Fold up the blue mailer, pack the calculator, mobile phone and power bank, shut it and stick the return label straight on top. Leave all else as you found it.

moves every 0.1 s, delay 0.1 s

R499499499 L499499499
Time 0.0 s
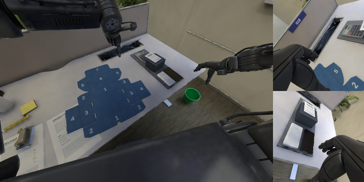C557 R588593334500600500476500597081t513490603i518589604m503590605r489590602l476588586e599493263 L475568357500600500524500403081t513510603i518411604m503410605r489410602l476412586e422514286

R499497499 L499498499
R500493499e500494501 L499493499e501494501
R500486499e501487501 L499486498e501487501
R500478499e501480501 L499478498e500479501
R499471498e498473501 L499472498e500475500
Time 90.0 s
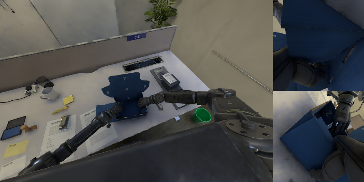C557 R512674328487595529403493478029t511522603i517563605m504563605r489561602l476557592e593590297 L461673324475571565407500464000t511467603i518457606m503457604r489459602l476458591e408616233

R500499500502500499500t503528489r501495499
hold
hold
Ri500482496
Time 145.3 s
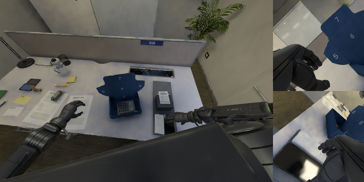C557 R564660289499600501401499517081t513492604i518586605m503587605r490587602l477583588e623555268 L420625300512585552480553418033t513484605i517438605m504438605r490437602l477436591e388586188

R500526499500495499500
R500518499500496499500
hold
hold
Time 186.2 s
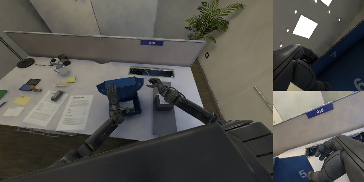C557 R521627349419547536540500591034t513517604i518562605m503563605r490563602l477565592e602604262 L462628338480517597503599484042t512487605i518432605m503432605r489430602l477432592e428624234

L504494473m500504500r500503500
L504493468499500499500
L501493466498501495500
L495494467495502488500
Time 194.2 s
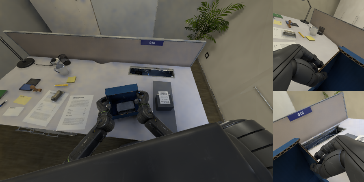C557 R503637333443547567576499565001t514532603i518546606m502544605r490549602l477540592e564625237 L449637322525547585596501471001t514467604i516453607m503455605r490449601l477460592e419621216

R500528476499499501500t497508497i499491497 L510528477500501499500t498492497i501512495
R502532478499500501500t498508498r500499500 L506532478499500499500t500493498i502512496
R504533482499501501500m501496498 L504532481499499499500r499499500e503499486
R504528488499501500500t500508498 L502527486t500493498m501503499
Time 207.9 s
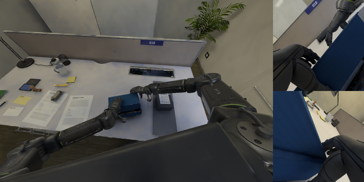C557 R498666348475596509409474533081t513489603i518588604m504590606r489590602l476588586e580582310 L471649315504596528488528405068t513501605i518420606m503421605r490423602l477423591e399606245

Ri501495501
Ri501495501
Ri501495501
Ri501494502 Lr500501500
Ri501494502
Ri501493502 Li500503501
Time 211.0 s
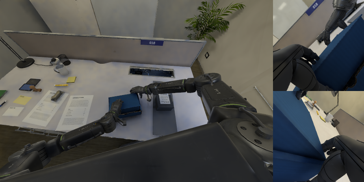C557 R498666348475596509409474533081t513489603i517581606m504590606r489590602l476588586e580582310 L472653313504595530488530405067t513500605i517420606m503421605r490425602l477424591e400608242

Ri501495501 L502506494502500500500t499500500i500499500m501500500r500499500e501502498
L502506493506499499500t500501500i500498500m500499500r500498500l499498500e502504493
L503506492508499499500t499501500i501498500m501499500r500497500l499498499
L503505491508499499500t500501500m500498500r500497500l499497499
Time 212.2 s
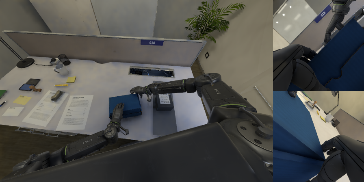C557 R498666347475597509409474533081t513489603i518577607m504590606r489590602l476588586e580582310 L474658308505587550492550414081t513509604i518408603m503407605r490410602l477416588e404613233

Ri500501500 L501508496i500506502m501504501
Ri499502500 L500508496i501508502m500505501
L501507495i500510503m500506501
Ri499508498 L500507496i500511504m500506501
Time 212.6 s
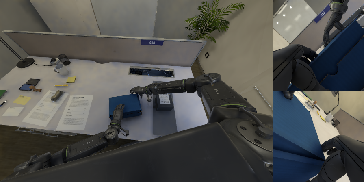C557 R498666347475597509409474532081t513489603i518579607m504590606r489590602l476588586e580582309 L474660307505587550492550414081t513509603i518411604m504409605r490411602l477416588e404613232

Ri500509498 L500507496i500511503
Ri500509498 L500508497i500511502m500504500
L500508497i500510502
L500507497m500499499
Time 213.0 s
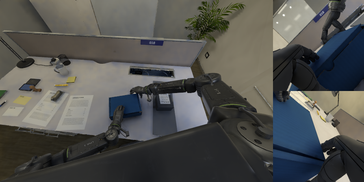C557 R498666347475597509409474532081t513489603i518588605m504590606r489590602l476588586e580582310 L474662306505587550492550414081t513509603i518417606m504414605r490411602l477415587e405614231

L500507497i500508502m500498500
L500508497i500507501
L500508498m500499500
L500508498i500507501m500499500
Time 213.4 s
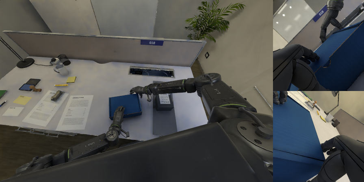C557 R498666347475597509409474532081t513489603i518588605m504590606r489590602l476588586e580582310 L474665306505586550492550414081t513509603i518416606m504412605r490411602l477415587e406614231

hold
Li500510502
hold
Lm500502500
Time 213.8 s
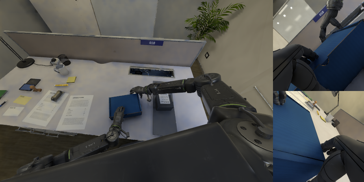C557 R498666348475597509409474532081t513489603i518588605m504590606r489590602l476588586e580582310 L474665306505586551492551415081t513509603i517414605m503411605r490411602l477414587e406615231

hold
hold
hold
Lm500502501
Lm500503501
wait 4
Lm500504501
Li501511502
hold
L499504500
Li501512503
R499488500498503499500t500511502i500494501m500494500r500494500l500496502 L498493500i501511503
R498467500495509497500t500516502i500489501m500489500r500489500l500492504 L497474499497501501500m499504501e488490505
R498448500492515494500t500516501i500489500m500489500r500489500l500492504 L488461496497501501500i500510502e477482503
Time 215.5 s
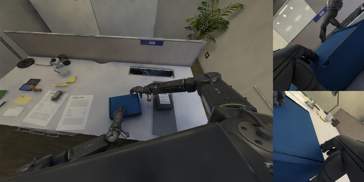C557 R498663347477597508410475536073t513497605i517582606m504585606r489585603l476584588e580578312 L473663306505586550492550414079t513509603i519421607m503414606r490411602l477414587e405614230

R499438499490519493500t500511500m500489500r500489500l500494503 L474456490497501500500i499500500m500499500
R501435499489520492500t500510500i500493499m500489500r500489500l501493503e484413522 L459462484497501500500i499490498m500497499
R503434499489520492500t500506500i500490500m500488500r500489500l501490502e478409515 L450470481497501500500i500488497
R515441503489521491500t500505500i500498500m500500499r500495500l500492501e485417505 L446475480
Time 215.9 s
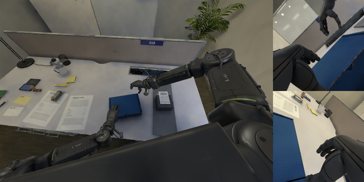C557 R497642347485599501419487557048t513511605i517571605m504571606r489571603l477575592e577552319 L463650301505588547490547412081t513509603i518416606m503412605r490411602l477414587e392604227

R532454507489521491500t500509499i500497500m500501500r500496500l500494500e499435495 L445478480498501501500
R547470510489521491500t500501500i500497500m500497500l500499500e514454488 L445479480498501501500i500497499
R558484511489520492500t500501500i500497500m500496500l500498500e524475485 L445479479497501501500
R562494512489520492500t500497500m500498500e532491483 L445479479
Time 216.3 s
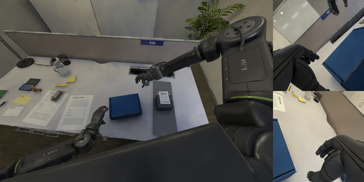C557 R511630350493599491434502575040t513515605i517567606m504568605r490567603l477569592e580535316 L445643295505589544489545411081t513509603i518415606m503412605r490411602l477414587e379586219

R564498512489520492500t500499500i500499500m500499500e534499482 L445479479498501500500
R565500513489520492500t500499500m500498500e533505482 L454483483498501500500
R565500513489520492500t500499500e533511481 L472490489
R564502512489520492500e535520479
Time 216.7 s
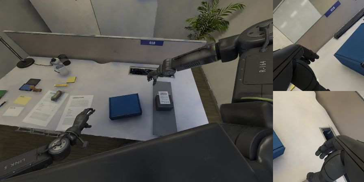C557 R532630355499598480454517587040t513514605i517566606m504567605r490567603l477568592e592536310 L429638289506590542488543410081t513509603i518414605m503412605r490411602l477414587e373567211

R564505512489520492500e533526479 L497498498
R557516509489520492500e523528485 L499499499
R545532504489520492500e510533495
R528548498490520492500e497539504 Le500500500
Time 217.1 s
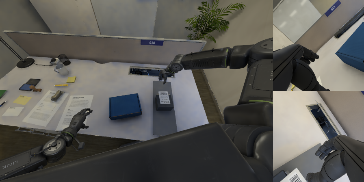C557 R550634358501595468477532592041t512513605i517566606m504566605r490567603l477568592e600545305 L428637289506591542488542410081t513509603i518414605m503412605r490411602l477414587e372565211

R515558494490520492500e488545510
R506552493492517493500e486540509
R502534495
hold
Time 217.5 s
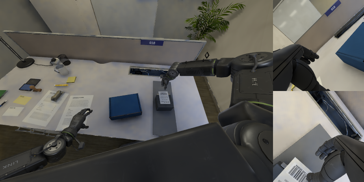C557 R554651356501591458497542591041t512513605i517566606m504566605r490567603l477568592e597558307 L428637289506591542488542410081t513509603i518414605m503412605r490411602l477414587e373566210

hold
hold
R499500499
R499501498
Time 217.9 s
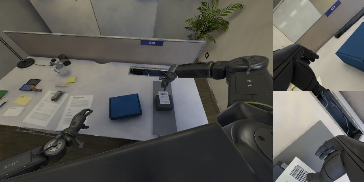C557 R554652356501591458499542591041t512513605i517566606m504566605r490567603l477568592e596559307 L428638289506591542488542410081t513509603i518414605m503412605r490411602l477414587e373566211

R500510492500501500500
R500518484
R500518479
R500513478
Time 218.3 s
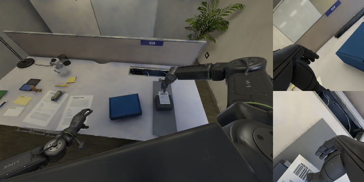C557 R554657352501591458499542591041t512513605i517566606m504566605r490567603l477568592e597561307 L428638289506591542488542410081t513509603i518414605m503412605r490411602l477414587e373566211

R500507479500500501500
R500502482t500503500i500497500m500497500r500497500l500498500
R500498487t500505500i500495500m500495500r500495500l500496500
R500496493i500495500m500495500r500494500l500496500
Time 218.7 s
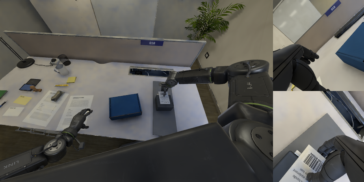C557 R554658346500591458499542591036t513515605i517564606m504564605r490564603l477566592e599561305 L428638289506591542488542410081t513509603i518414605m503412605r490411602l477414587e373566211

R501495499t500504500i500494500m500495500r500494500l500501500
R500494502t500504500i500494500m500495500r500494500
R500494503t500504500i500494500m500495500r500494500
R500494503t500504500i500494500m500495500r500494500
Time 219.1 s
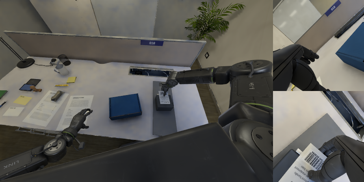C557 R554657346500591458499542591025t513520605i517557606m504558605r490557603l477567592e600561304 L428638289506591542488542410081t513509603i518414605m503412605r490411602l477414587e373566211

R501494503t500505500i500494500m500495500r500494500
R501494502t500505500i500494500m500495500r500494499
R500495501t500504500i500494500m500495500r500494499
R500495500t500505500i500494500m500495500r500494500
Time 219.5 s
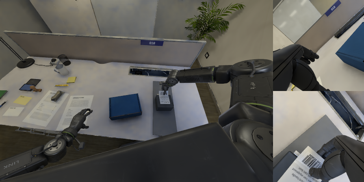C557 R554655347500591458499542591013t513525605i517550606m504552605r490550602l477567592e600560304 L428638289506591542488542410081t513509603i518414605m503412605r490411602l477414587e373566211

R500495500t500505500i500494500m500495500r500495500
R500495500t500505500i500494500m500495500r500495500
Rt500505500m500494500r500495500
R500498500t500505500i500497499m500494500r500497500
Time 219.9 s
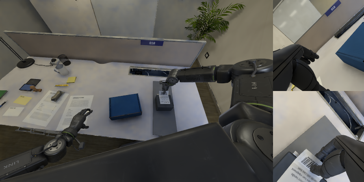C557 R554654348500591458499542591002t513530605i517543606m504546606r489544602l477567592e600560304 L428638289506591542488542410081t513509603i518414605m503412605r490411602l477414587e373566211

Rt500505500
Rt500505498i500496499m500500499r500496500
Rt501512495i500493498m500499498r500496500
R500500500t502518492i499490496m500498498
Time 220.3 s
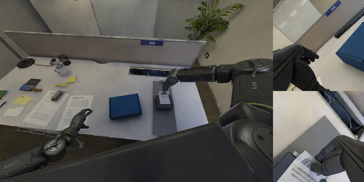C557 R554654348500591457499543590000t513531605i518541605m504542605r489540603l477567592e600560304 L428638289506591542488542410081t513509603i518414605m503412605r490411602l477414587e373566211

Rt502519492m500497498
Ri498490496m500497499
R500496499
R501490498
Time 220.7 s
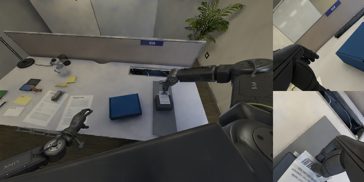C557 R554654348500590457499543590000t512532604i515540605m504541604r489538602l477567592e600560304 L428638289506591542488542410081t513509603i518414605m503412605r490411602l477414587e373566211

R501482495
R501475491i502490496e511486492
R501469486
R501464482
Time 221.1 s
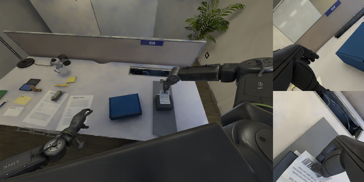C557 R554646345500591458499542591000t513532604i517540605m503542605r489538602l477567592e603555302 L428637289506591542488542410081t513509603i518414605m503412605r490411602l477414587e373566211

R501461478
R501459476
R494458478i499491496m500496498
R481458483500499500500
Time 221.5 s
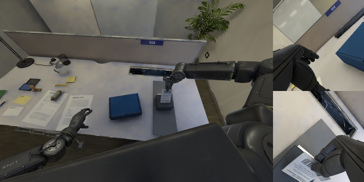C557 R554633339500591458499542591000t513532604i517540605m503542605r489538602l477567592e610551295 L428637289506591542488542410081t513509603i518414605m503412605r490411602l477414587e373565211

R464467486500498500500
R447482487500497500500e474491529
R436495486499496500500e462494540
R430503485499495500500e453497544
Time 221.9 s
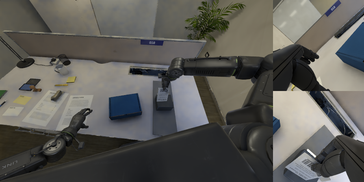C557 R539625335501591458497542591000t512532604i516540605m503542605r489538602l477567592e604549301 L428637289506591542488542410081t513509603i518414605m503412605r490411602l477414587e373566211

R429506485500495500500e447502543
R429507484500495500500e443504540
R429507484500496501500e440506536
R429506484500496501500
